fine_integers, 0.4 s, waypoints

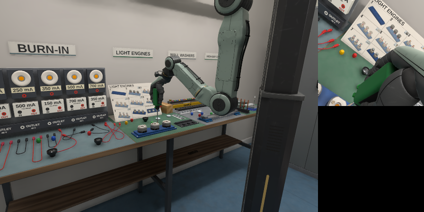R 477 -129 998, 0 -2 -100, 87 -49 1, 36, tips 17 29 148, 31 83 150, 7 85 150, -14 52 68. Base. Camera -24 826 1233, 44 -86 -24, -89 -46 2
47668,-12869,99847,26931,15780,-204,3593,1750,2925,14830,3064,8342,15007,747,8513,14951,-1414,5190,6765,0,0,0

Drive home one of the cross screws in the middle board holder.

47554,-12752,99039,26973,15827,-293,2102,1963,5557,14080,2931,7110,14723,682,7075,14481,-1411,5187,6760,1,0,-1
